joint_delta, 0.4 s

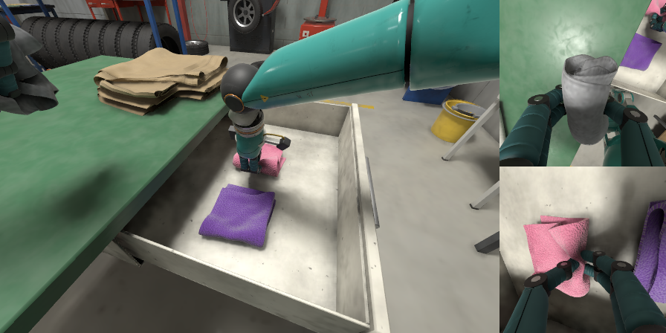R joints 75 11 -84 49 -124 63 82, 566 -14 699, 30 -10 -95, -90 29 -32, 1, tips 0 -13 145, 12 5 147, -12 6 146. L joints 106 81 -97 122 -80 74 -33, 383 259 975, 0 3 -100, -6 -100 -3, 14, tips 0 20 146, 12 -11 147, -12 -11 147. Torso joints 479. Base. Head 0 43. Camera 191 0 1038, 73 0 -68, 0 -100 0

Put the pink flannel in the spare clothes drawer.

R493496503493508495491499t500524487i500482490m500482490 L500500500500500500500486t500497499i500502499m500503499 B500500500
